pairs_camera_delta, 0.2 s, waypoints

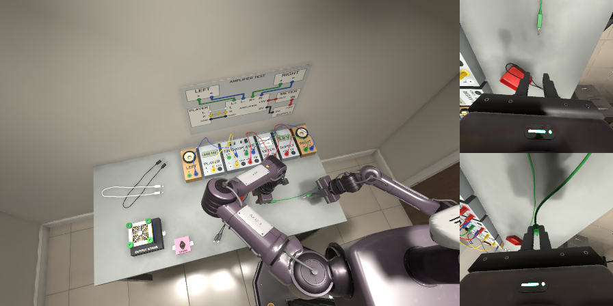R 379 194 1215, -55 36 76, 45 89 -10, 11. L 126 205 1185, -16 49 85, 18 87 -47, 27. Base. Camera 2067, 0 -45 -89

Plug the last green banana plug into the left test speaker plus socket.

R: position x=+52 y=-17 z=-2 rotation rx=+6.0 ry=-1.7 rz=-3.6 grip=-11 | L: position x=+52 y=-3 z=+15 rotation rx=+0.0 ry=-2.5 rz=+1.8 | base forward=+0 left=+0 turn_left=+0.0
